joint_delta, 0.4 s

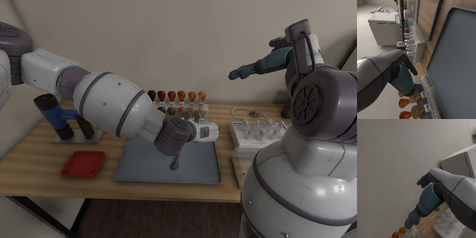R joints 62 -12 -17 139 -7 -89 60, 673 25 403, 62 68 -39, 79 -52 33, 119, tips 21 -14 152, 30 130 154, 6 130 155. L joints -48 129 54 132 6 -59 38, 700 153 91, 72 38 -58, -48 88 -1, 19, tips 21 -30 153, 23 -86 154, 9 -54 92. Torso joints 399. Camera 227 36 540, 70 32 -63, 42 -91 0

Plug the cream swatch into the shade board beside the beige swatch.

R499500500500499500500500t500500500 L501490490565489443507499t500500500i500500500m500500500
